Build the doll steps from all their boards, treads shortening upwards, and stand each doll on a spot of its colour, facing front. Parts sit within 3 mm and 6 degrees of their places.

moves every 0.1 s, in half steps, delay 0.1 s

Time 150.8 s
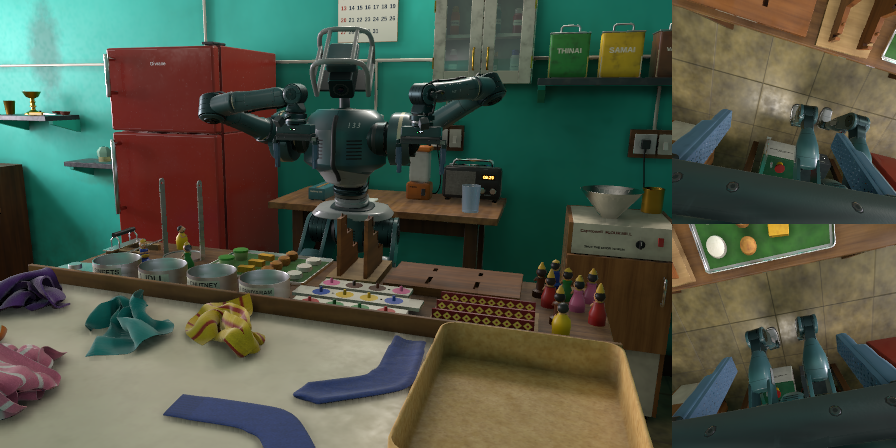C513 R471556687500600499405500530110e403513716 L562556657500600501404500529110e619497705

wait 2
L502500500
L506498499500498500500
L510498500498496502500
L514496500498494502500e511504514
L518496501500492502500e509500517
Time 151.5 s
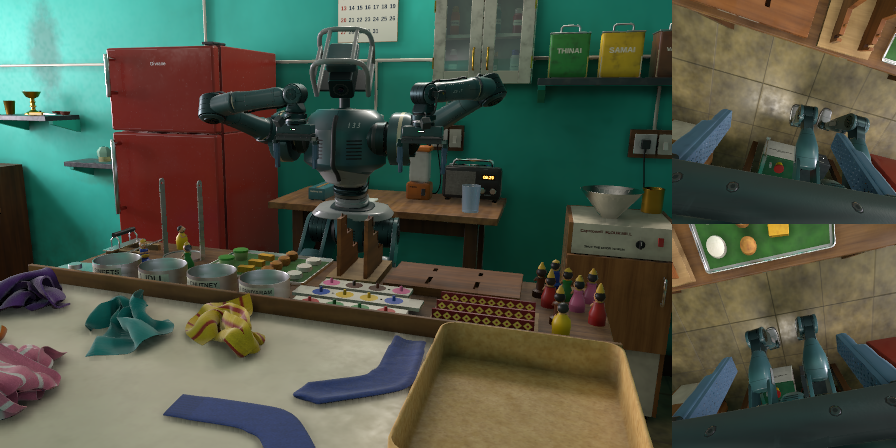C513 R471556687500600500405500530110e403513716 L563556657499600500404499528110e620498706

L522496500498492502500e511504518
L525496502498490502500e516510520
L527496501499490504500e518514521
L529496501499490504500e518516523
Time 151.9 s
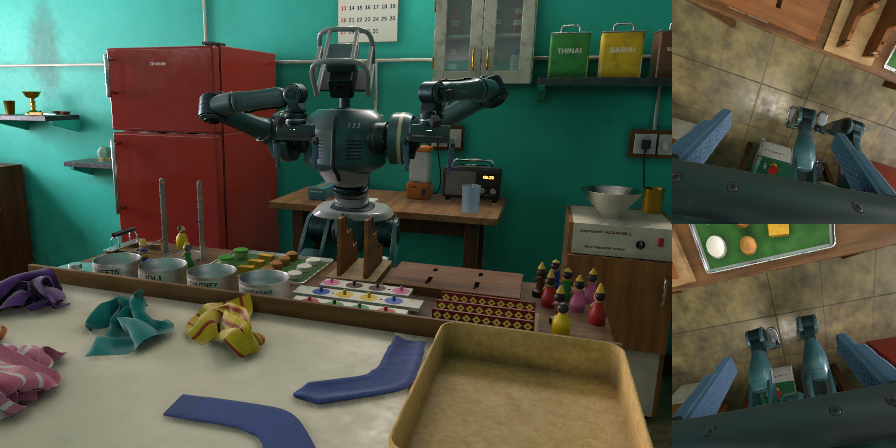C513 R471556687500600500405500530110e403513716 L568555657497600499402498521110e623499710

L529498503499488506500e520520523
L529500505499488506500e521520525
L529502505501488508500e521522525
L525504506501488508500e520526523
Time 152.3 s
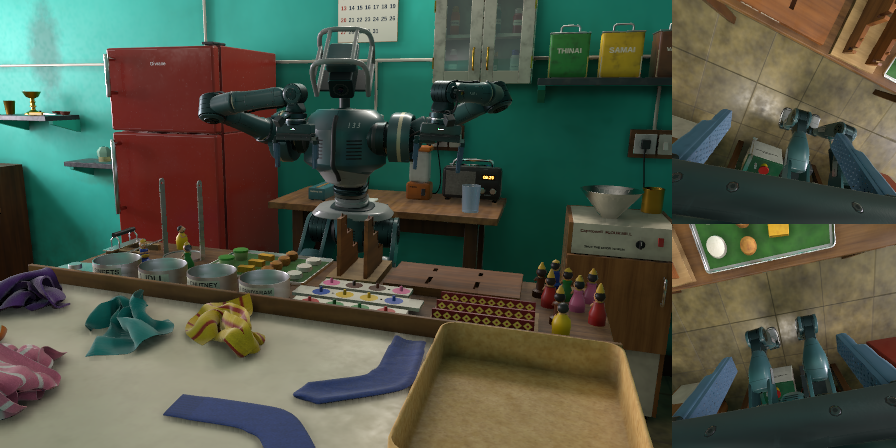C513 R471555687500600499405500530110e403513716 L574555658493600498401493513110e628504716

L523506506502490510500e520532521
L522508508502490510500e522536522
L517510507502492510500e519538517
L513512506502494512500e519542513
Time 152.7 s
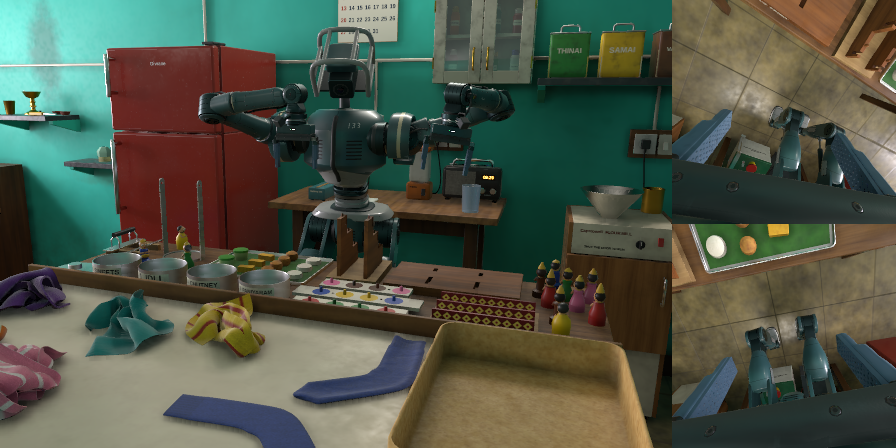C513 R471556687500600500405500530110e403513716 L579556659485599498401485504110e632511720

L507514507504494511500e516542507
L501516506504496511500e513544502
L497516505504498511500e510544496
L492514501504500511500e509544494
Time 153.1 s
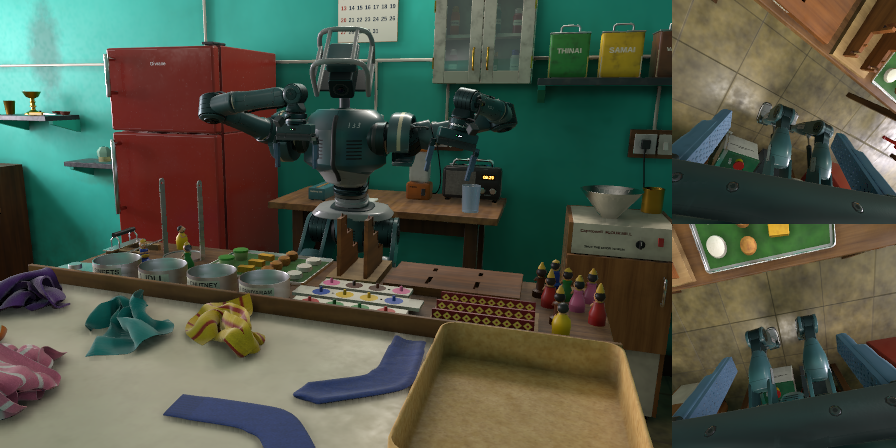C513 R471556687500600500405500530110e403513716 L581559661476597500403476500110e635520722

L486514500504502511500e506546487
L480514500504504510500e503544481
L478512500503506508500e498534476
L473510499503508506500e497530472
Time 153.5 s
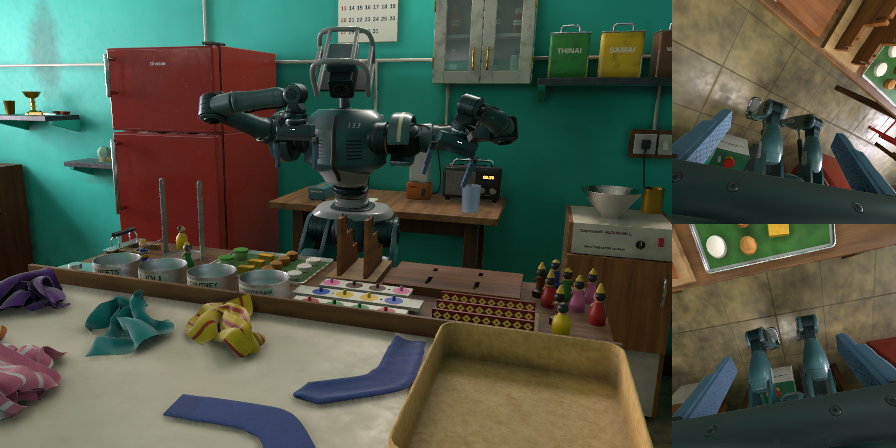C513 R471556687500600500405500530110e403513716 L578562661468595503405468500110e637530719

L471506497503510506500e495526470
L471504497501512504500e494520468
L471502497500512500500
L469498497500512498500
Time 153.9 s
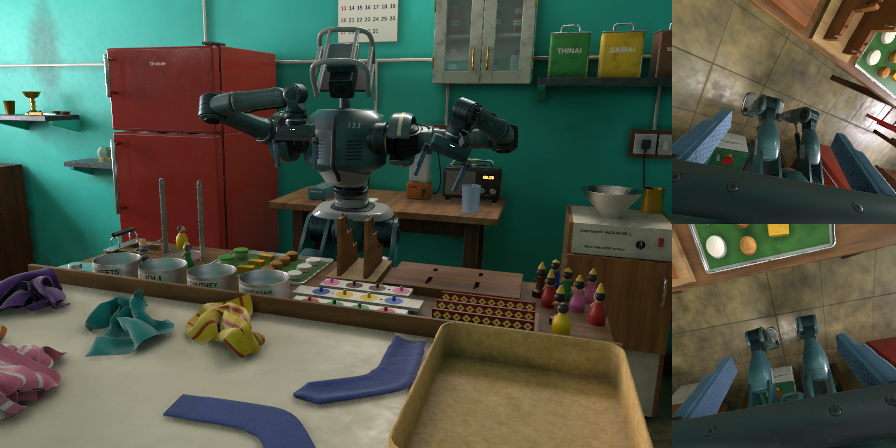C513 R471556687500600500405500530110e403513716 L572564660465593507407464507110e635535713

Re500500502 L469496497501512496500e486504464
L473494497499512494500e484496468
L473492497497512492500e484488466
Re500496502 L477492496496510490500e485484470
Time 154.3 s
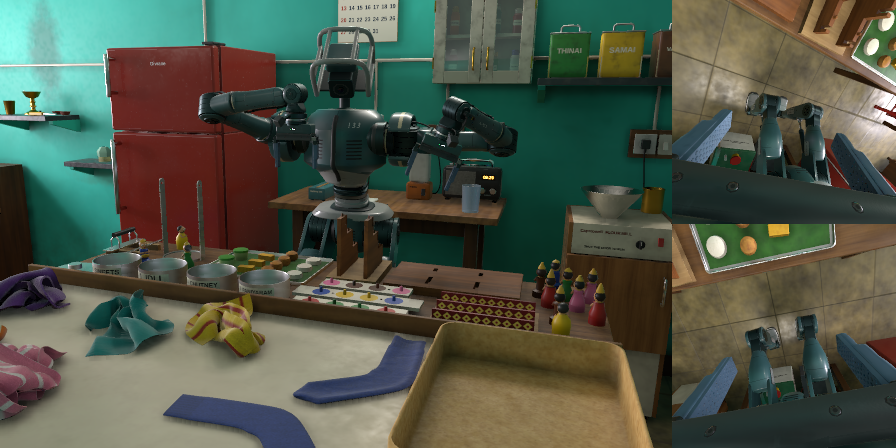C513 R471555687500600499405500530110e403513716 L566563660468594510407467515110e632537705

L483490497498510490500e485484474
L485484497496510490500e483480474
L487486496496508489500e486474480
L491488497496506487500e487472482
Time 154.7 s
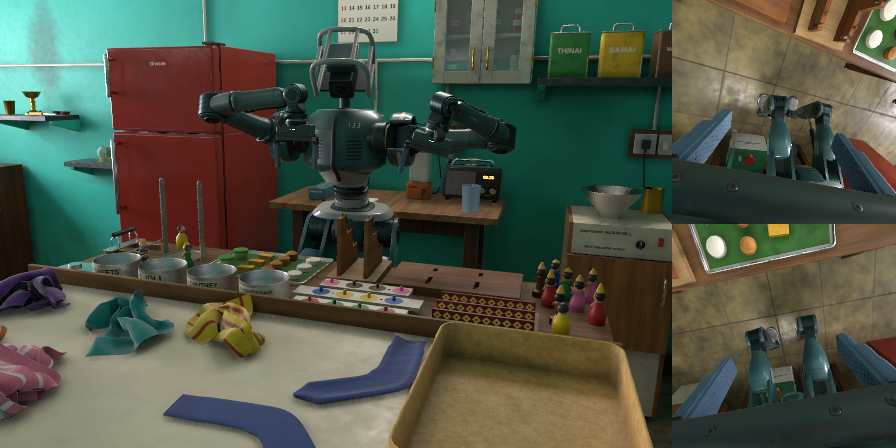C513 R471556687500600500405500530110e403512717 L561561659476597510406474523110e629533699

L495486497496504487500e487474484
L497486496494504489500e490472492
L499486496494504489500e493474495
L502486498496502489500e491476494
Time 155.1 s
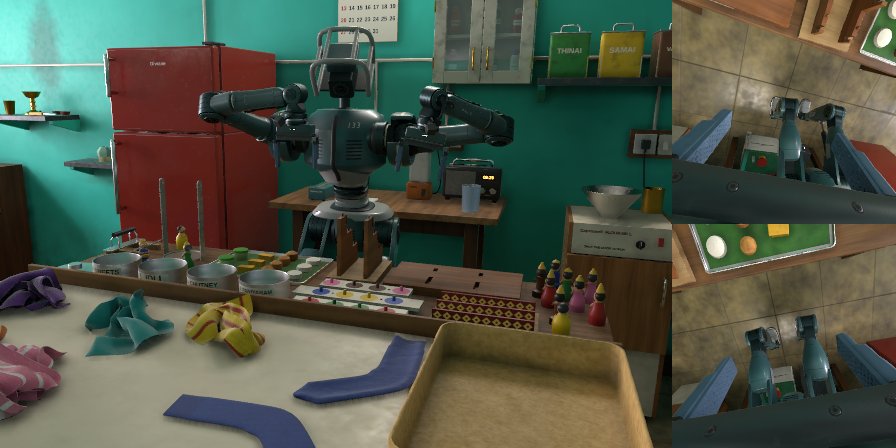C513 R471556687500600500405500530110e403512716 L560558658486599507405484528110e626527696

L504488497496500489500e491476495
L503488495494500491500e494478499
L504488497497500492500e494480499
L504490499497500492500e496486499
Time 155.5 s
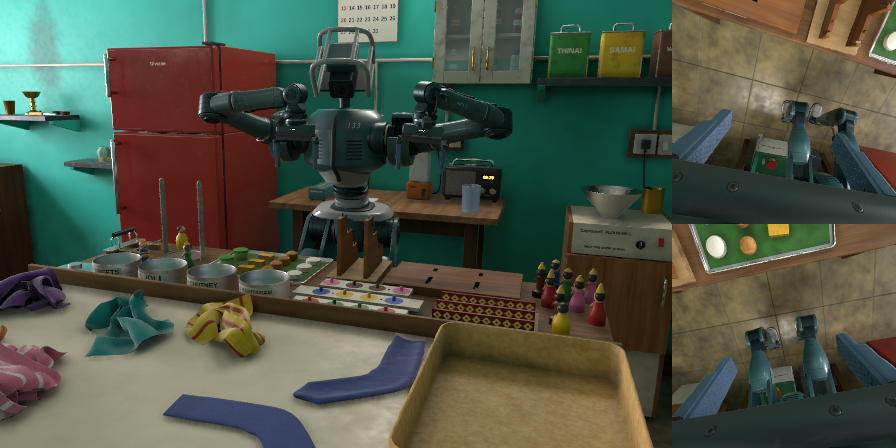C513 R471556687500600500405500530110e403512717 L561555657494600503405493529110e625522695

L504492499497500492500e496484501
L504494499
L502494498497500496500
L502496498
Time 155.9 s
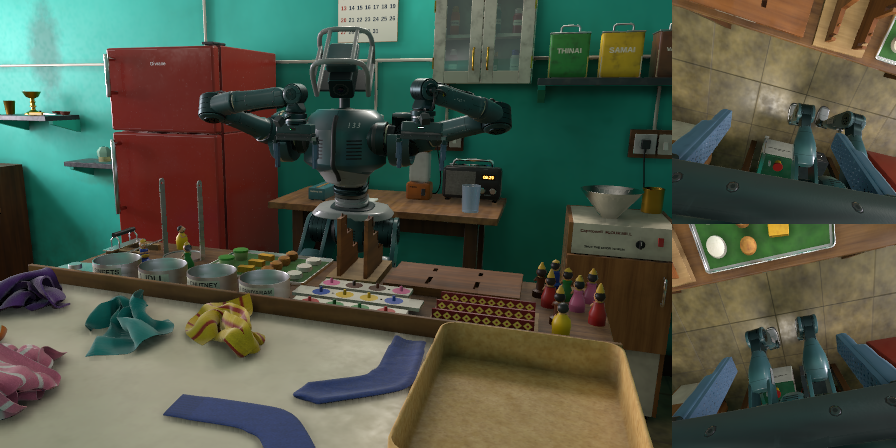C513 R471556687500600499405500530110e403512717 L562553657499600501404499529110e624518695

hold
hold
hold
B500501500
B501503500
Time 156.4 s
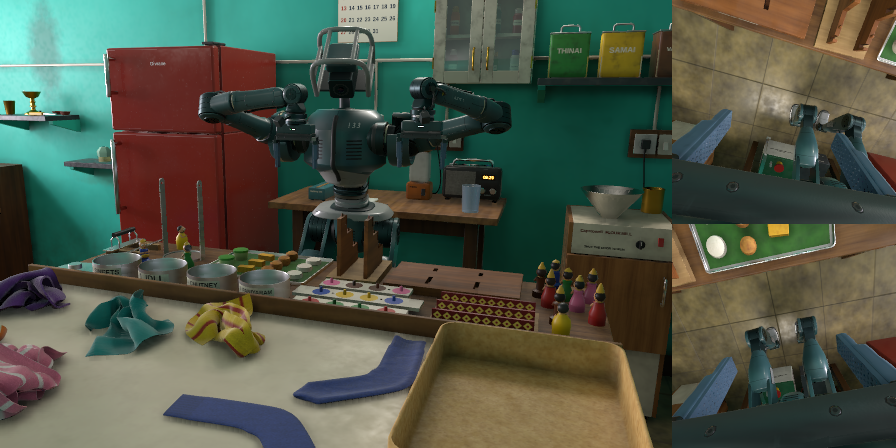C513 R471556687500600500405500530110e403512717 L562553657500600500404500529110e624518695

B503506500
B505509500
B506511499
B507514499
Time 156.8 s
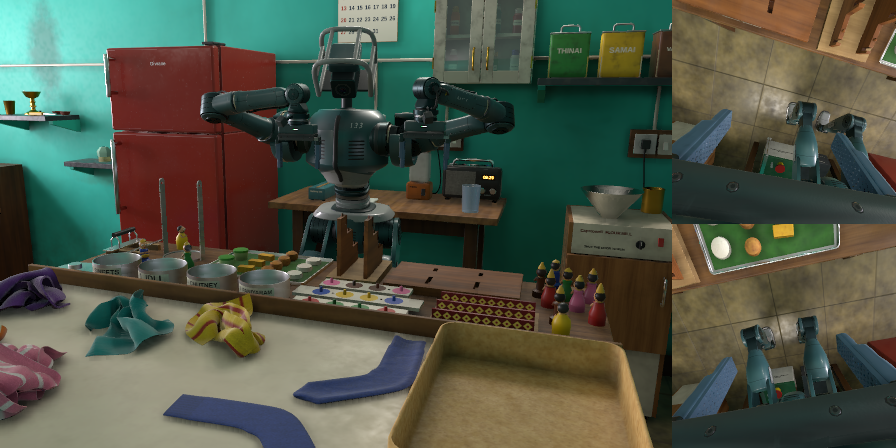C513 R473556685500600499405500530110e405512715 L564553654500600500404500529110e625518693

B508517499
B510519499
B511521499
L500500500 B512524499
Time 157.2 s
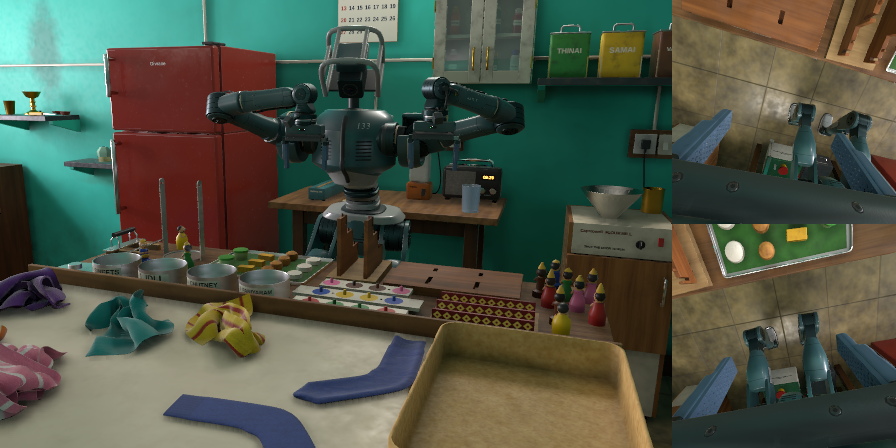C513 R479556679500600499405500530110e410512710 L570553648500600500404500529110e631518687

B513526499
B514528499
B515530499
B516533499
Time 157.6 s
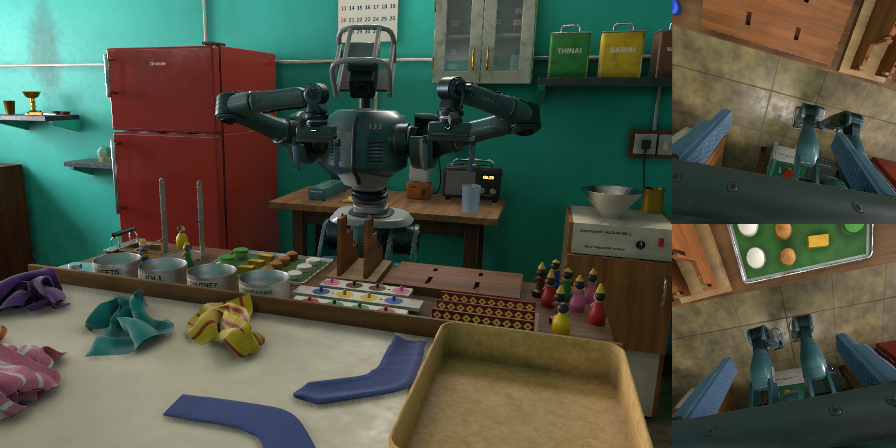C513 R488556670500600499405500530110e419512701 L579553639500600500405500530110e640518678

B517534499
B517535499
B518536499
B519537498
